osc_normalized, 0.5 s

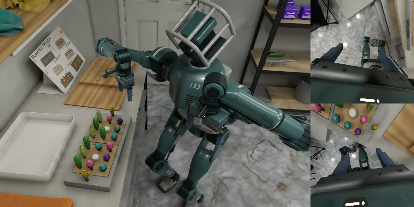R 288 -223 224, 0 0 -100, -15 -99 0, 80. L 320 260 352, 0 0 -100, 0 -100 0, 110. Base. Camera 812 531 960, -52 -54 -66, -73 68 2

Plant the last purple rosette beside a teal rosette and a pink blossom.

done
